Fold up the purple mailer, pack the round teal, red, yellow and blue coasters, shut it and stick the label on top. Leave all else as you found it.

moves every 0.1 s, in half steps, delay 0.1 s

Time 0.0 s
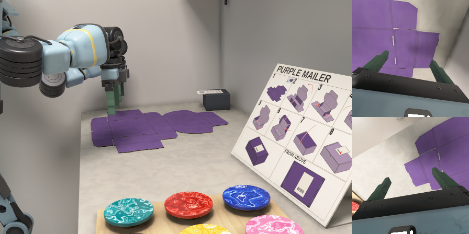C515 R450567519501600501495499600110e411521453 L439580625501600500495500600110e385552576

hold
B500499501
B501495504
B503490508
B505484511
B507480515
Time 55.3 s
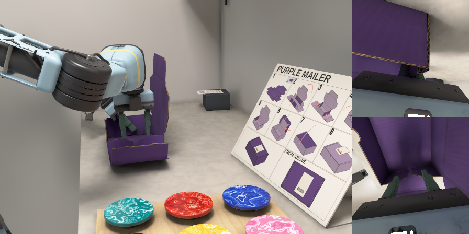C515 R468583498501600500597499526059e453529422 L460595553559580512480500598010e374536600

L499544503
hold
hold
R504488494501506504500 L499528503500500500497
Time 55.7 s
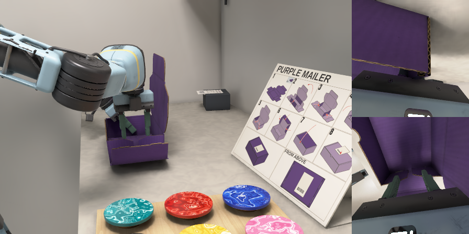C515 R468583498501600500597499526059e453529422 L459597553557581512480500598010e375537599

R506464487504512505494 L501520502500500500495
R510458481507522506500 L501512504
R510474477507528508494 L501506504
R510488472510532509500 L501504504
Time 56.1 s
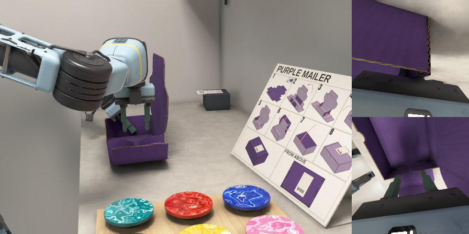C515 R469577494497600504599503514047e454528418 L459597553557582512480500598009e375537600

R508494471510534509494
R509496468510534509500
R507498469511534511494
R507498469511534511500
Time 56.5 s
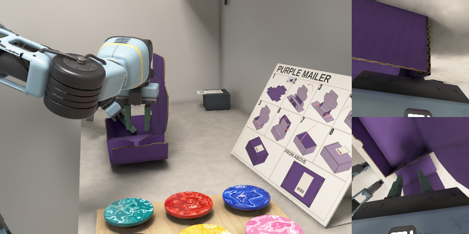C515 R471575488493599513599509489035e453529408 L460597554557581512480500598009e375537600

R507498469511534511495
R509498468510534509500
R508498467508534510494
R507498469511534511500
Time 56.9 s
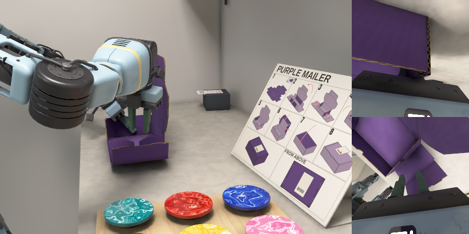C515 R473573480490596525591519462024e449530395 L460597554557581512480500598009e375537600

R507498469511534511494
R507496469510532509500
R509496468510534509494
R509500468511534511500
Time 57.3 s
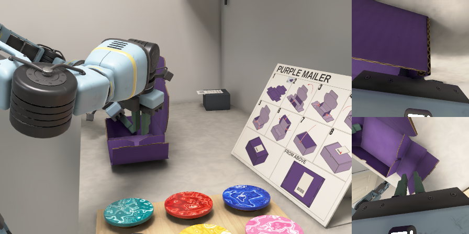C515 R474572473491593535576529442012e444531385 L460597554557582512480500598009e375537600

R509502468511534511497
R511506468510534509500
R512514465508534510500
R516522464508534510500
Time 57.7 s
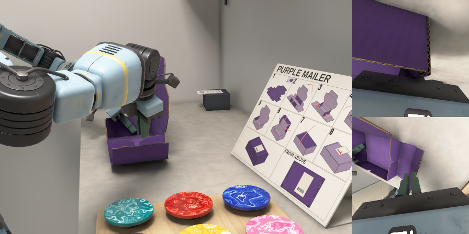C515 R477573466495590544556539427007e439531376 L460597554557582512479500598009e375537600

R517528463510534509493
R516536465510534509500
R513546473510532509500
R507564486510532509500
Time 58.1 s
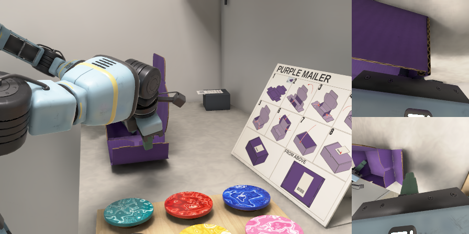C515 R480579459500586550536547419000e434531370 L460597554557582512479500598009e375537600

R502572499510532509500
R499550503507520506500
hold
hold
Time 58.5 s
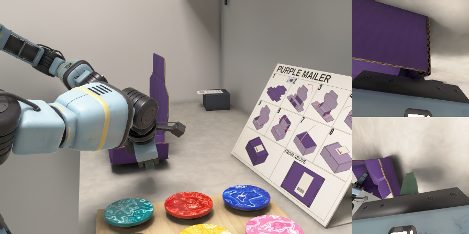C515 R480591459505583555519553418000e429536369 L459597554557582512479500598009e375537600

hold
R493514526510500503500
R488522550520502503521
R488496546520502501500
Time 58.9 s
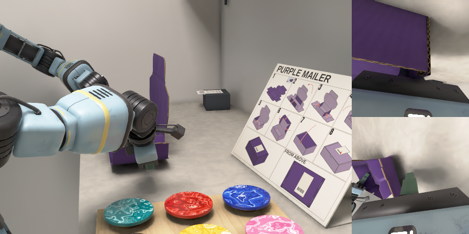C515 R479593462504580559518558420000e429537370 L459597554557582512479500598009e375537600

R495460530514504499540
R496454523511506496528
R493466525509506494535
R492474533509508494500
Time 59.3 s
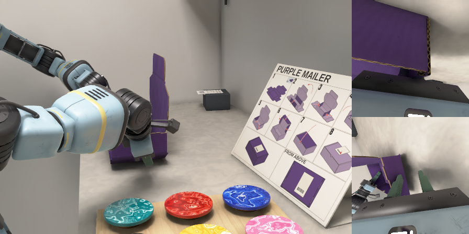C515 R478586469508574567517566426048e428539370 L459597554557582512480500598009e375537600

R489478543510510492520
R487484553511510489500
R485490560508512488504
R484498567504512488500 L500504500501500497500
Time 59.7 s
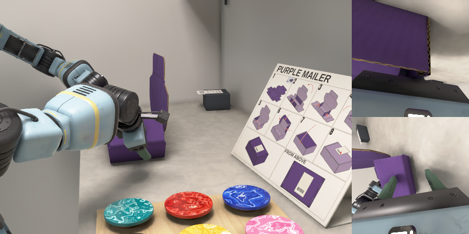C515 R475582481520567571516569430079e426544374 L459597554557582512480500598009e374537600

R483502569499512487494
R486506562492510486500
R488508550483508483492
R489510537474508483500
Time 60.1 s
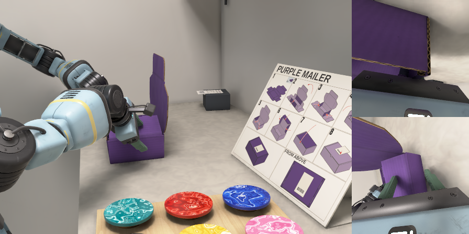C515 R472582494534568565517564425065e426554386 L459597554557582512480500598009e374537600

R491512527468506485491
R495512519466504486500
R498516512466504486493
R499520507467502487500
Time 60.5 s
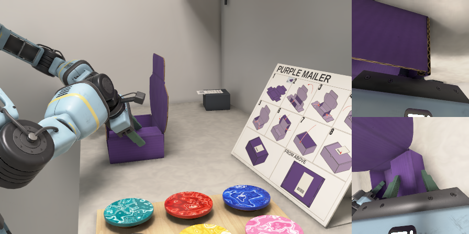C515 R471583498543575549520545413050e428557396 L459597554557582512480500598009e374537600

R499522503465502488491e524492544
R499522498465502488500e545470536
R499524498466500490490e555456534
R503530490466500490490e549454532
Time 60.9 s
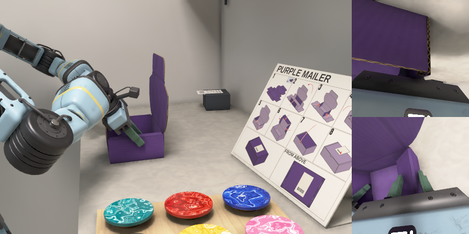C515 R471587498553581525521516404032e437552407 L459597554556582512480499598009e375537600

R502530488470500490490e539462527
R504524483480500493477e525472514
R505520485490500497500e513484499
Re505492496
